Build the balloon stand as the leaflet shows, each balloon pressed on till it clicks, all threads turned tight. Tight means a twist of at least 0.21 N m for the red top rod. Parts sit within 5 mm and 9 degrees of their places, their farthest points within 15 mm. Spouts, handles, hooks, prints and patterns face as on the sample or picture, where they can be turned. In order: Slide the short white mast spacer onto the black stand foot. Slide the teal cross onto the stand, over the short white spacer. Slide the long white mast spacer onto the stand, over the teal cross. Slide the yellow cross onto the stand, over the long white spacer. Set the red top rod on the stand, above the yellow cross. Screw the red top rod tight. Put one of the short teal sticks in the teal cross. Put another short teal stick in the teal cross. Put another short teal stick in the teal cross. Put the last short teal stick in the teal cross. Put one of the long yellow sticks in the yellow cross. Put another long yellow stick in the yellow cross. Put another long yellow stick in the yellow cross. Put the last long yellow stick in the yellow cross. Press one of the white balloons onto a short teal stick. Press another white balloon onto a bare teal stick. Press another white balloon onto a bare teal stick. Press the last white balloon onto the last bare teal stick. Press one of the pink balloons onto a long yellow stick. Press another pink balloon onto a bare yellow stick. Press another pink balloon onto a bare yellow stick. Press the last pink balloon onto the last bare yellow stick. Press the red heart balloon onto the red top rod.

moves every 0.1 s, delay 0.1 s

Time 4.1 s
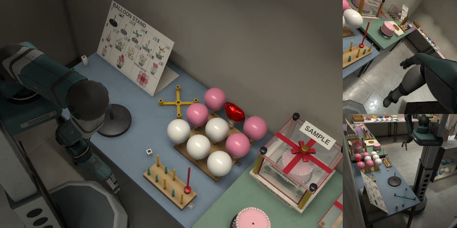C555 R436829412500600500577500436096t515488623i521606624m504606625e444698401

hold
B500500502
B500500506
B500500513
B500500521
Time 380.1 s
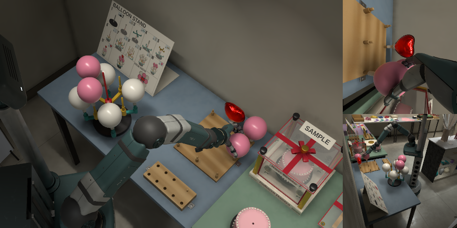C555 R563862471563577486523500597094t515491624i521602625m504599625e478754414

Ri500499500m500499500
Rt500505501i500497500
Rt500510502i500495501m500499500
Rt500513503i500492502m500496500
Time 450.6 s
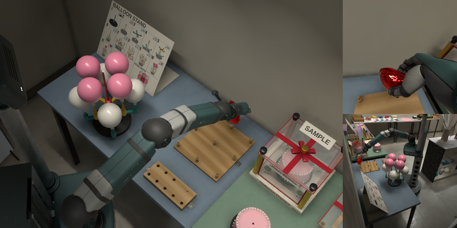C555 R564862511491590543598500520047t515511624i521573626m504574625e483775427

hold
R499494500t500516498i500491498m500495499
R499487501t500517498
R499477501
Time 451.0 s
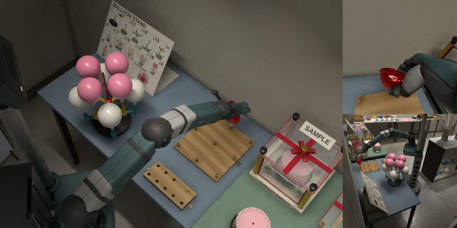C555 R564860511491590543598500520047t515512624i521573625m504574625e482774427

R498470500t501517498
R493461500
R487454501500499501500
R479451502500498500500
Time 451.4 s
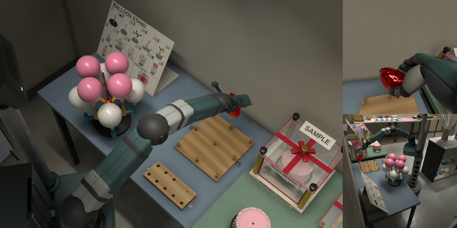C555 R561843511491590543598500521047t515512624i521573625m504574625e478764424

R472453503500497500500
R466456504500496501500
R462460504499495501500
R458464504499495501500
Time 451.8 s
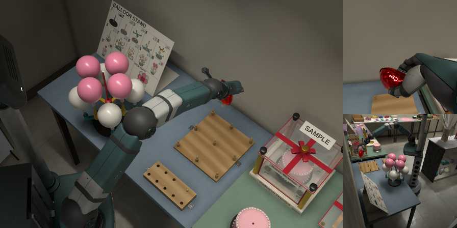C555 R547825512488590543597500526047t515512624i521573625m504574625e468749420

R455467505500495501500
R453469506500494501500
R452471505500493500500
R452473505500493501500
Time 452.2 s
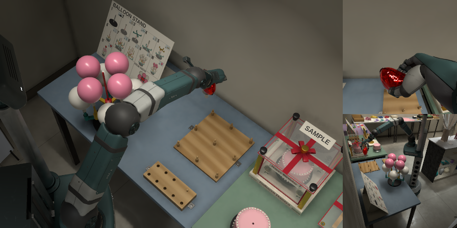C555 R528811514484590542594500534047t515512624i521573625m504574625e457738414

R450474506499493501500
R449476506499493501500
R448477506500493501500
R448478506500492501500
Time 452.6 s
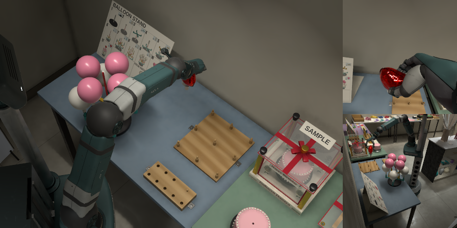C555 R506801516479589540590501544047t515512624i521573625m504574625e446730408

R448478506500492501500t502517498i499491498
R448478506499492501500
R448478506499491501500
R448478506500491501500
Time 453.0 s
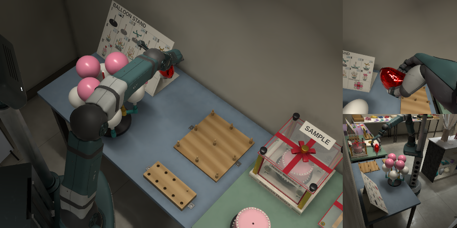C555 R484791518474590536584502554047t515512624i521573625m504574625e438726403

R448478506500491501500
R447478506500491501500
R447477506500491501500
R447478506500491501500
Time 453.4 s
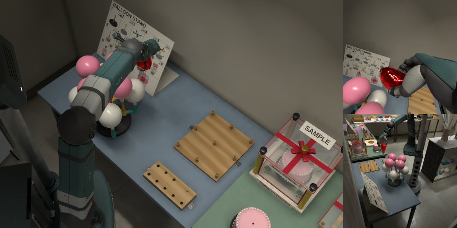C555 R463782520469589532576503565047t515512624i521573625m504574625e432723398

R447478506500491501500
R446481506499490501500
R447484506499490501500
R453493505500491501500
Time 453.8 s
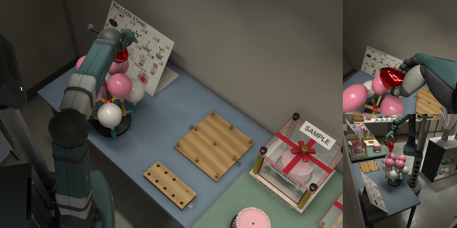C555 R441774522464590527566504575047t515512624i521573625m504574625e427723397

R462501504500493501500
R473512503500495501500
R483519502
R491520501
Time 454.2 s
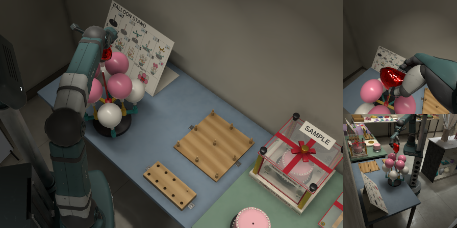C555 R429778523462589524561504579047t515512624i521573625m504574625e426723398

R497516500500499500500
R499509500
hold
hold
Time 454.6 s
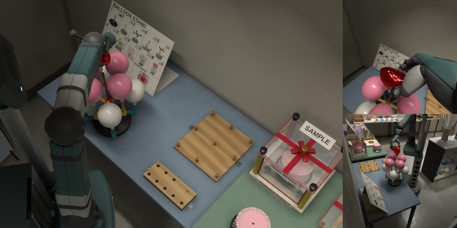C555 R428782524462589524560504580047t515512624i521573625m504574625e425723399

hold
hold
hold
R501499499
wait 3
R500500500499498499500t500517498m501494498
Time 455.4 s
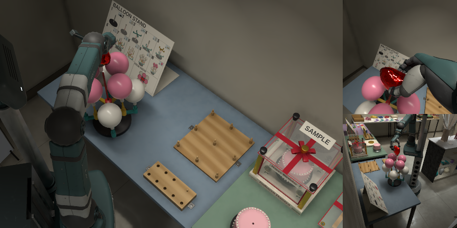C555 R428782523462589524560504580047t515512624i521573625m504574625e425723398

R500500501498496497500
R500501501497496496500
R500501501497496497500
R499501500498497498500
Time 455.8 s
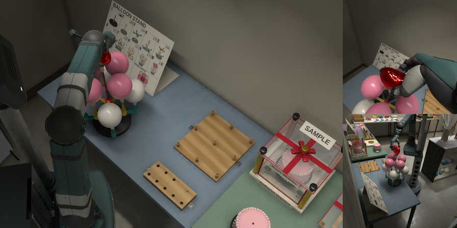C555 R428782524465592519556504583047t515512624i521573625m504574625e426724400

hold
hold
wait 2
R499501501
R499502501
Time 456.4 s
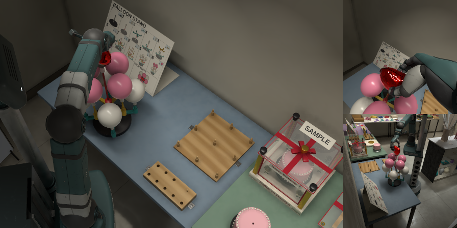C555 R428782524466592517555505584047t515512624i521573625m504574625e426724401

R499504501
R500505500
R500506499
R500506499
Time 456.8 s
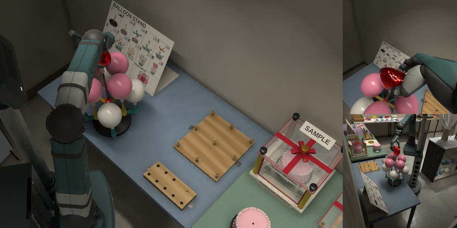C555 R428784524465592517555505584047t515512624i521573625m504574625e426724401

R500506500
R500506500
hold
hold
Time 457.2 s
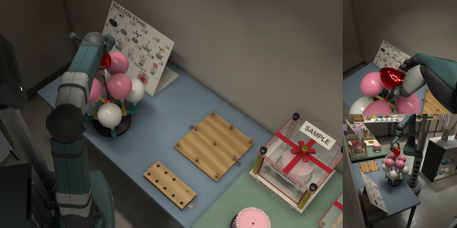C555 R427787524465592517555505584047t515512624i521573625m504574625e426724402

hold
R500503500t501520498i500489498m500493499
R500506500t502529495i500483496m500490498
R500507500t502531494i500482496m500489497
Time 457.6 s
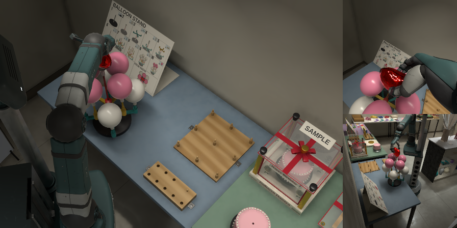C555 R427788524465592517555505584046t515512624i521573625m504574625e426724402

R501507500t502532493i499480495m500488496
R500508500i499481495
R500511500
R501514500
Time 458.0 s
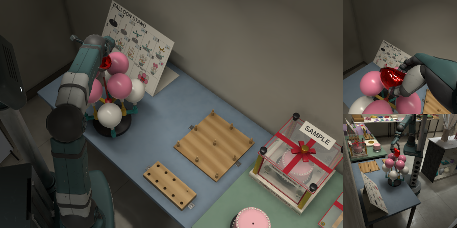C555 R427789524465592518555504584046t516512624i521573625m504574625e426724402

R501516500
R501519501
R501521501
hold
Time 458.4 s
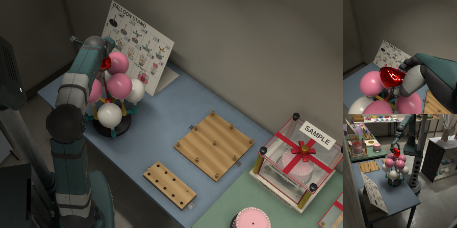C555 R427789524465592519555503584046t517512624i522572625m504573624e426724402

hold
R501514501t500525496i499485497m500492499
R501508500t500509500i500495500m500497500
R501503500t500499500i500501500m500501500
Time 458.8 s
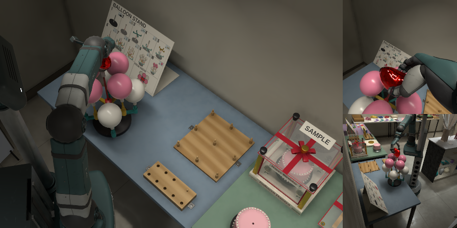C555 R427789524465592518555504584047t516511624i522573625m504573624e426724402

R501497500t500497500i500503500m500503500
R501491500t500496500i500505500m500505500
R501483500t500486499i500521499m500519500
R500471500t499490500i499518500m500517501
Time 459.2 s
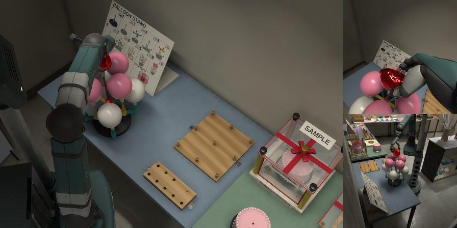C555 R428785524465592517555505584062t516504624i522582626m504582625e426724401

R500462499t499495500
R500461496t499501500
R500465492
R499473483
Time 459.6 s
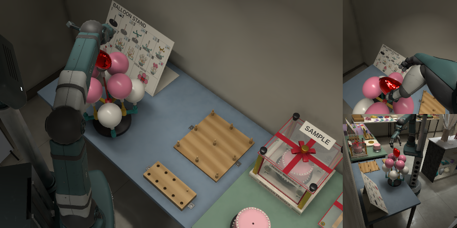C555 R428770522465592517555505584079t515500624i521594625m504593625e425723399

R499479472
R499481460
R499482452500501500500
R499483451
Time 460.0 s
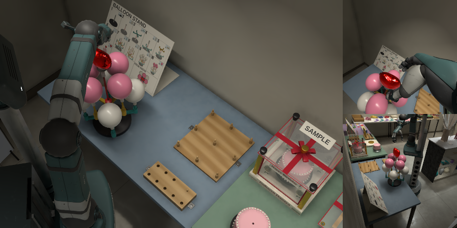C555 R427761507466592518555504583078t515500624i521594625m504593625e424720383

R499485456
R499489467
R499493480
R500497491
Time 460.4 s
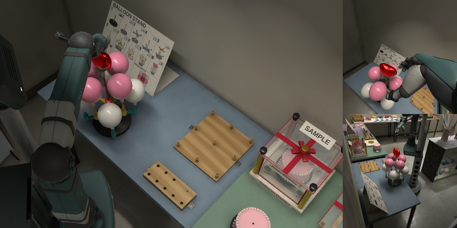C555 R427756492466592519556504583078t515500624i521594625m504593625e423719369

hold
hold
hold
hold
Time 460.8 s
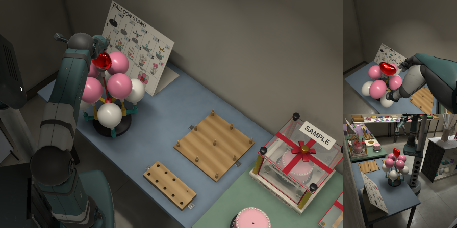C555 R427756491466592518556504583078t515500624i521594625m504593625e423719368

hold
hold
hold
hold
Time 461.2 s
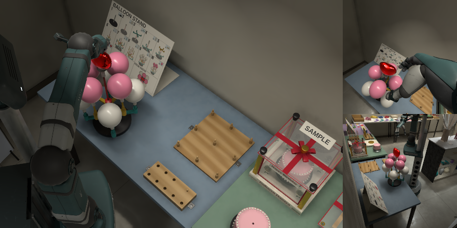C555 R427756491466592518556504583078t515500624i521594625m504593625e423719368

done
